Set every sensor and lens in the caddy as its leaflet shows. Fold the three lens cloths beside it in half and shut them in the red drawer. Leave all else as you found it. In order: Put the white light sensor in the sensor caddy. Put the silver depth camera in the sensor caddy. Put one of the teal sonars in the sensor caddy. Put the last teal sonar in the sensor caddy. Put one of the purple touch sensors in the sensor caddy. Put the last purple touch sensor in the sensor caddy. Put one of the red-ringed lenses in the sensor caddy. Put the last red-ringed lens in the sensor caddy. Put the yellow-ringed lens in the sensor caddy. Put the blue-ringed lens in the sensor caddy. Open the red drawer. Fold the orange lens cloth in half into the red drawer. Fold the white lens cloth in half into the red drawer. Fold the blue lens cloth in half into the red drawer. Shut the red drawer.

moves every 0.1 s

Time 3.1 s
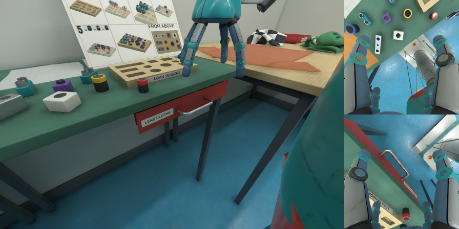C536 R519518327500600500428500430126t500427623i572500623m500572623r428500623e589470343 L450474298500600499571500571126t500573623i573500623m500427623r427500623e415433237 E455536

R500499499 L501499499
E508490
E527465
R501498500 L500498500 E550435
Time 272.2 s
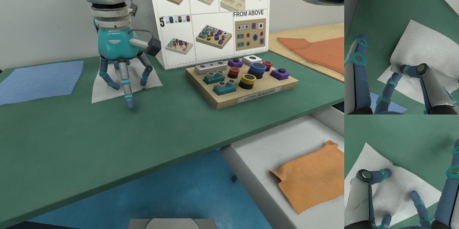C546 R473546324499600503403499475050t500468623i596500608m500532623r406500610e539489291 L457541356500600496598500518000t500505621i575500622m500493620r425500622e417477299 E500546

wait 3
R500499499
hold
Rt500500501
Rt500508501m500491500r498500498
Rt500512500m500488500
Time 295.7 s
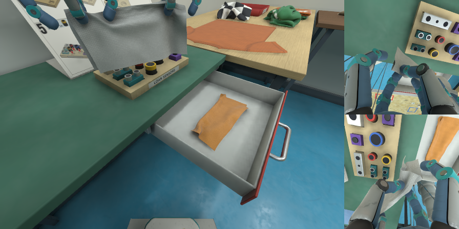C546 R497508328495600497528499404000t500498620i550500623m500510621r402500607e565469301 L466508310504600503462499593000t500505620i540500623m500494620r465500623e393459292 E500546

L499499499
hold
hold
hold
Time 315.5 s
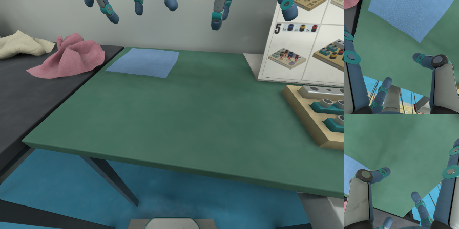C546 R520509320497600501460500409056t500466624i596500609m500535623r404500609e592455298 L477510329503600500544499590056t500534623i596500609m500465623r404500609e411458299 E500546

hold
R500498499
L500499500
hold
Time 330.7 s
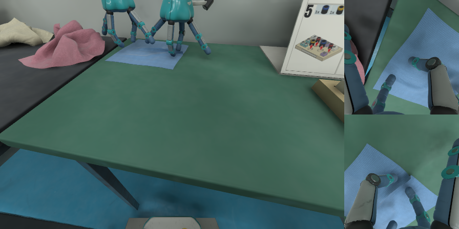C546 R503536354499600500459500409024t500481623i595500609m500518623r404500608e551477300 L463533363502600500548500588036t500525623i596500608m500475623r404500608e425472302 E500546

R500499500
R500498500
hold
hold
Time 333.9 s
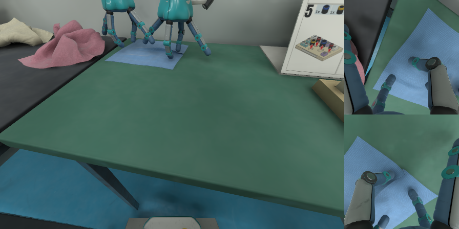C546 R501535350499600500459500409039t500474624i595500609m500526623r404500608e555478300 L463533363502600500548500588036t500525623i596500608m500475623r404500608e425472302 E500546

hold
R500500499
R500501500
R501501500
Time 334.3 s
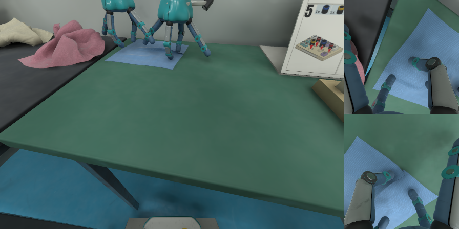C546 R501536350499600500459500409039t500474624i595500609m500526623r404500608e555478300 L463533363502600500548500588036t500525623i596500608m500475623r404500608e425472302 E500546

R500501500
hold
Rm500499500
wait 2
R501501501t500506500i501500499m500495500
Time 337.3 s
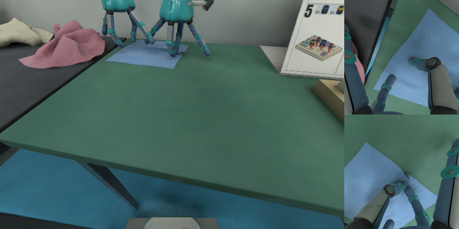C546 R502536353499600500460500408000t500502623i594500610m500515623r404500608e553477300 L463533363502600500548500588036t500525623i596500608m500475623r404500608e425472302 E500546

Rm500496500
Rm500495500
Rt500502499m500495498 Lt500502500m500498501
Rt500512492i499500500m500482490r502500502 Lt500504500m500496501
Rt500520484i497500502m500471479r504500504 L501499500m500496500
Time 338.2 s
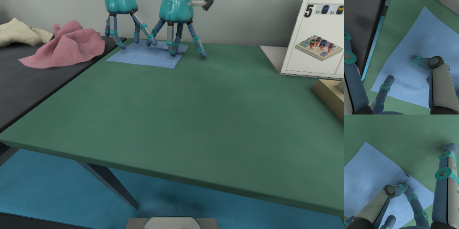C546 R502536353499600500460500408000t500505620i585500618m500512622r410500614e553477300 L465534364502600499550500587044t500528623i596500608m500471623r404500608e427472302 E500546

Rr506500504 L505504500500501500500
Ri501500499r506500504 L503505500
Rr505500503 L501504499
Ri503500498r505500503 L501502499
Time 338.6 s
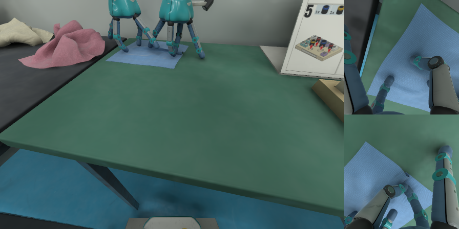C546 R502536353499600500460500408000t500505620i581500620m500512622r417500618e553477300 L466536364502600499550500587044t500528623i596500608m500471623r404500608e430473302 E500546

hold
Rr504500502
hold
Rr502500501
Rr502500501 Lt500498500m500501501
Rr502500501 Lt500494500m500504501
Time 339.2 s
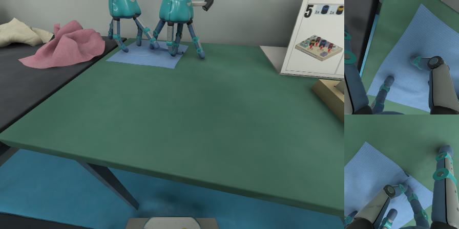C546 R502536353499600500460500408000t500505620i582500620m500512622r422500621e553478300 L466536364501600499550500586043t500527623i596500608m500471623r404500608e430473302 E500546

Lm500504500
L501501499t500494500m500505500
Rr501500500 Lt500494500m500506500
Lt500495500m500501500
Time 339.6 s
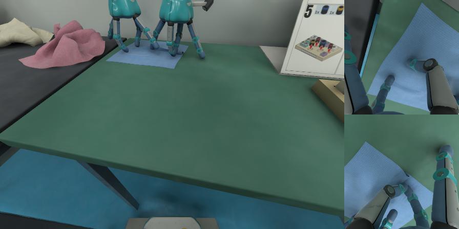C546 R502536353499600501460500409000t500505620i582500619m500512622r423500622e553478300 L466536364501600499550500586034t500519623i596500608m500472624r404500608e430473302 E500546

Rr501500500 Lt500494500
Rr501500500 Lt500495500
Lt500494500
Lt500494500
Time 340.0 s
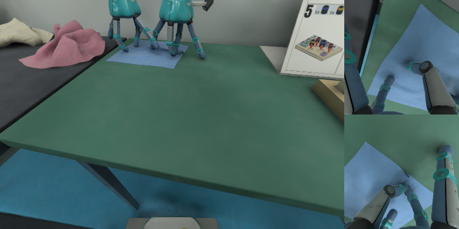C546 R502536353499600500460500408000t500505620i582500619m500512622r425500622e553478300 L467536364501600499550500586029t500514624i596500608m500471623r404500608e430473302 E500546

Lt500494500
Lt500493499
Lt500492496i500500501m500510497r501500501
Lt500484490i498500502m500524490r504500503
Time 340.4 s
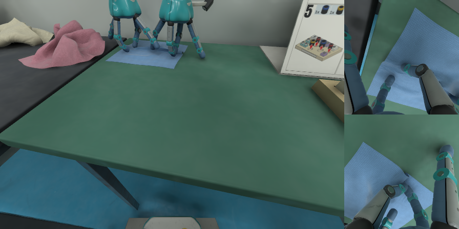C546 R502536353499600500460500408000t500505620i582500619m500512622r425500622e553478300 L467536364502600499550500586016t500505622i596500608m500476622r404500609e430473302 E500546

Lt500479484i495500504m500534481r505500504
Lt500483487i495500504m500528483r505500504
Lt500487490i495500504m500521487r505500504
Li495500504r505500504
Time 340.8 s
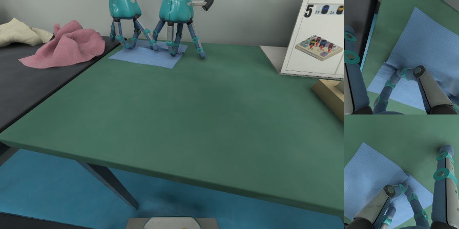C546 R502536353499600500460500408000t500505620i582500619m500512622r425500622e553477300 L467537364502600499550500586000t500498618i591500613m500489618r410500614e430474302 E500546

Lt500486490i495500504r506500504
Li494500504m500520487r506500504
Lt500485489i494500504m500521486r506500504
Lt500484488i494500503r506500503
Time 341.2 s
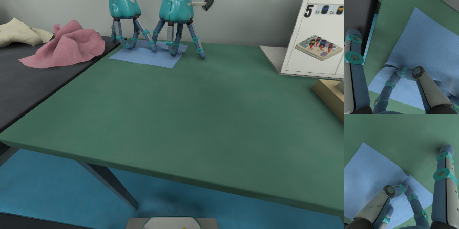C546 R502536353499600500460500408000t500505620i583500619m500512622r425500622e553477300 L467536364502600499550500586000t500498619i585500617m500489618r416500618e430474302 E500546

Li494500503m500522485r506500503
Li495500503r506500503
Li494500503m500523484r505500502
Lt500484487
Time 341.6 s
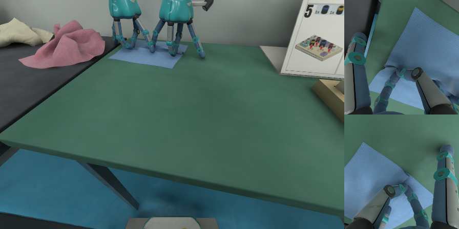C546 R502536353499600500460500408000t500505620i583500619m500512622r425500622e553478300 L467536364502600499550500586000t500497619i578500621m500488619r423500621e430473302 E500546

Li498500501
Li499500500
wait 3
R500499500 L500498500
R500498500 L500496500
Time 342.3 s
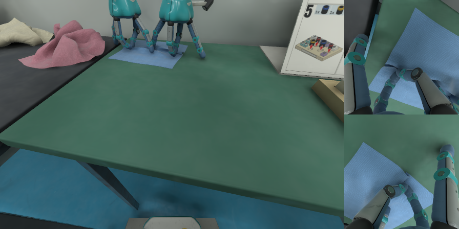C546 R502536353499600500460500409000t500505620i583500619m500512622r425500622e553477300 L467536364502600499550500587000t500496619i575500622m500488619r425500622e430473302 E500546

R499497499501500501500 L500494499
R499495499 L500493498500501499500
R499495499500500501500 L500492499
R499495499 L500492499
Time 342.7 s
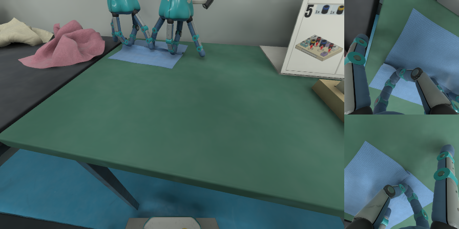C546 R502535353497600501460500409000t500505620i583500619m500512622r425500622e554477300 L467534364502600499551499586000t500496619i575500622m500489619r425500622e429472302 E500546

R499495499500500501500 L500492499
R499495499t500512487i500500499m500472479r503500501 L500492499500500499500
R499495499t500506492i498500501m500480487r505500502 L500492499
R499496499t500499497i497500502m500490494r506500502 L500494499
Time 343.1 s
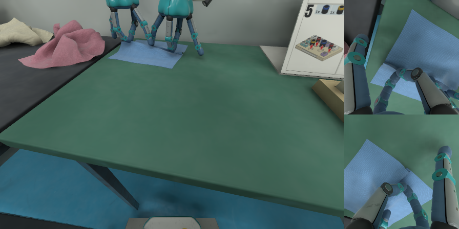C546 R501533353497600501460499409000t500502620i579500621m500510621r428500623e554477300 L467531363503600499551499586000t500496619i575500622m500489619r425500622e428471302 E500546

Rt500495501i501500499m500499500r503500502 L500496499
R500498499501500501500i506500496m500501500r495500498 L500497499
Rt500495502i518500487m500502502r474500485
R500499500500500500500m500501502
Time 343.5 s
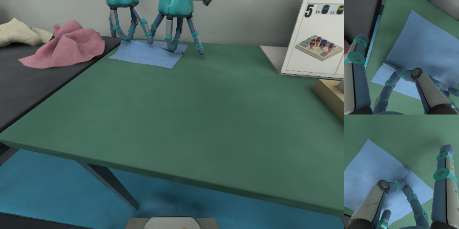C546 R501533353496600502460500409000t500498621i583500619m500511622r421500620e555477301 L467530363503600499551499586000t500496619i575500622m500489619r425500622e427471302 E500546

Rm500500502
Rt500500501m500497501
Rm500496500
Rm500494499 Li496500501r505500501
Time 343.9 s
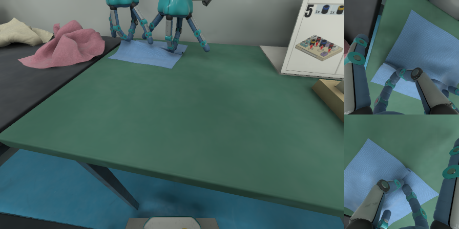C546 R501533353496600501460500408001t500495623i596500609m500510624r404500609e554476300 L467530363503600499551499586000t500496619i575500622m500489619r425500622e427470302 E500546

Rt500501500m500494499 Li491500503r511500504
Rt500503498m500494497 Li485500505r515500504
Rt500513492i498500502m500481487r502500502 Li485500504r515500504
Rt500516490i493500505m500478484r505500505 Li488500502r515500503
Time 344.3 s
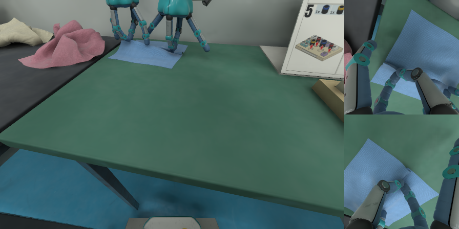C546 R501533353496600501460500408000t500497622i595500609m500505622r405500610e554476300 L467530363503600499551499586000t500496619i560500626m500489619r441500626e427471302 E500546

Rt500507495i493500506m500489493 Li492500501r514500502
Rt500501499i495500504m500497498r506500504 Li494500500r511500501
Ri495500504r505500504 Li494500500r508500500
Rt500501499i497500502m500497498r505500504 Li495500500r505500499
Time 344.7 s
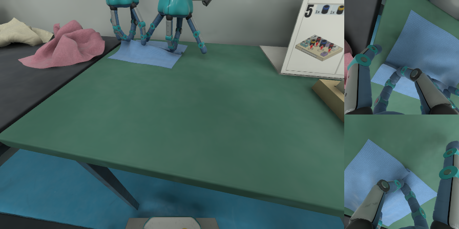C546 R501533353496600501460500408000t500496622i588500615m500506623r411500615e554476300 L467530363503600499551499586000t500497620i552500627m500489619r454500627e427471302 E500546

Ri499500500m500497498r504500502 Li495500499m500523484r504500499
Ri502500499r499500499 Li495500499r504500499
Ri499500500r497500497 Li496500499r504500499
Ri498500501 Li496500499r504500498
Ri498500501 Li496500499r504500498
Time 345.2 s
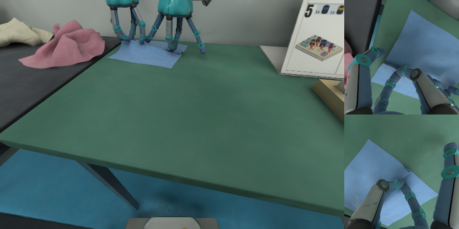C546 R501533353496600501460500408000t500496622i586500616m500506622r414500617e554477300 L467530363503600499551499586000t500497620i545500625m500489619r461500625e427471302 E500546

Rt500494500i496500503m500508500r495500496 Li496500498r504500498
Rt500490499i490500505m500507500 Li496500498r504500498
Rt500490499i487500507m500507500r495500496 Li497500499
Rt500488501i486500507m500507500r495500496
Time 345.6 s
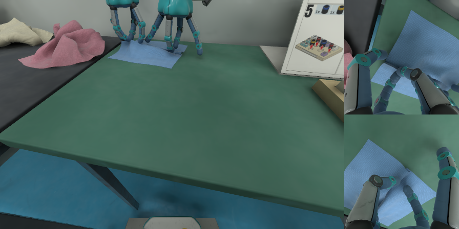C546 R501533353496600501460500408014t500486621i576500622m500513622r414500617e554477300 L467530363503600499551499586000t500497620i541500623m500489619r465500623e427471302 E500546

Rt500485502i485500506m500507500r495500496
Ri485500505m500508501r495500496
Rt500494501i485500504m500509501r495500496
Rt500499500i485500503m500508501r495500496
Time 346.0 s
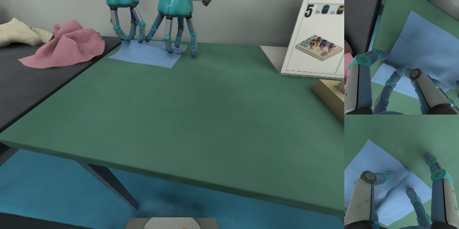C546 R501533353496600501460500408036t500473623i559500628m500522623r412500615e554477300 L467530363503600499551499586000t500497620i540500623m500489619r465500623e427471302 E500546

Ri487500502r495500496
Ri490500501r495500496
Ri493500500r495500496
Ri495500499r495500496
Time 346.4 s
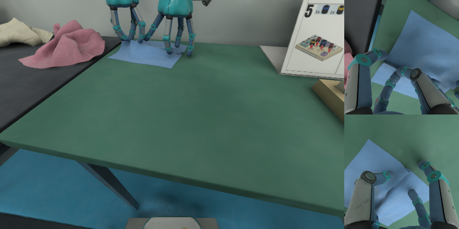C546 R501533353496600501460500408039t500474623i547500629m500526623r409500613e554477300 L467530363503600499551499586000t500497620i540500623m500489619r465500623e427471302 E500546

Ri495500499r495500496
Ri495500499r495500496
Ri495500499r496500496
R500498499500501500500i495500499r496500496
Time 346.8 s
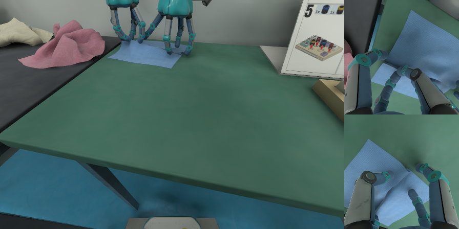C546 R501533353496600501460500409039t500474623i540500628m500526623r405500609e554477300 L467530363503600499551499586000t500498620i540500623m500489619r465500623e427471302 E500546

R499498499500502500500i495500499r495500496
R498498499500503501500i496500498
R497498499500504501500i496500498r496500496
R497498499500504501500i496500498r500500499
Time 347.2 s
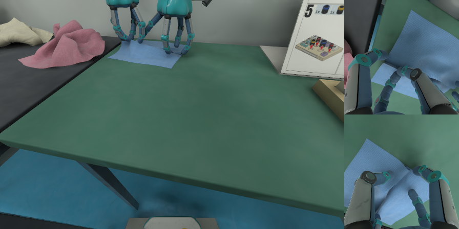C546 R500533353495600501455499411039t500474623i535500626m500526623r400500605e554477300 L467530363503600499551499586000t500497620i540500623m500489619r465500623e427470302 E500546

R497498499500504501500i496500498r501500501
R497498498500504501500i496500498
R497498498500504501500
R497498499500503501500i498500499
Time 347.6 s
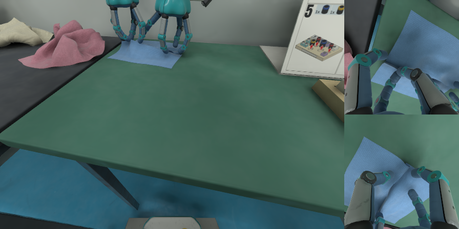C546 R499533353494600502450498413039t500474623i531500624m500526623r402500606e553477300 L467530363503600499551499586000t500497620i540500623m500489619r465500623e427471302 E500546

R498498499500502501500
hold
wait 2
R500499500
R500500500
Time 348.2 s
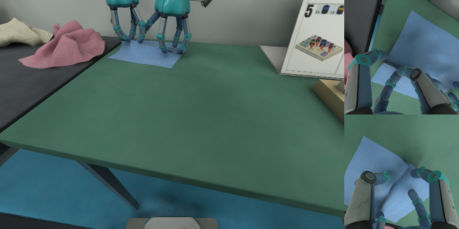C546 R498533353493600502449498414039t500474623i530500623m500526623r402500607e553477300 L467530363503600499551499586000t500497620i540500623m500490619r465500623e427471302 E500546

R499501500
R499502500
R500502500
R500502501
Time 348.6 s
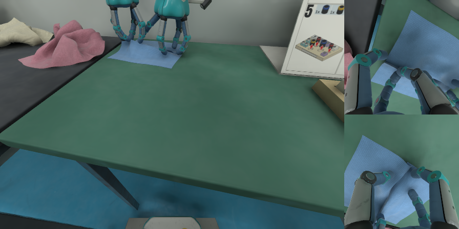C546 R498534353493600502449498414039t500474623i530500623m500526623r402500607e552477300 L467530363503600499551499586000t500497620i540500623m500489619r465500623e428471302 E500546

R500501502
R500500503
R500500503501499500500
R500500503
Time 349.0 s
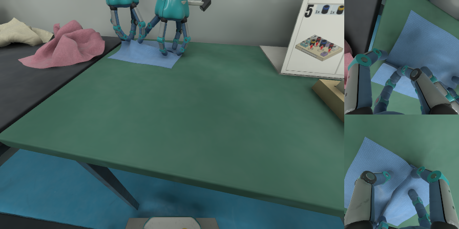C546 R498535354493600502449498414039t500474623i530500623m500526623r402500607e550477299 L467530363503600499551499586000t500498620i540500623m500490619r465500623e427471302 E500546

R501499503500499500500
R501498503500499500500
R501498503
R501498503500499500500
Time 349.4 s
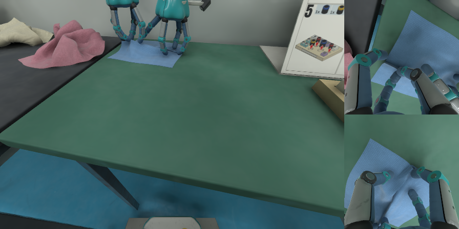C546 R498535356493600502450498413039t500474623i530500623m500526623r402500607e548477299 L467530363503600499551499586000t500497620i540500623m500489619r465500623e427470302 E500546

R501499502
R500499501
hold
hold
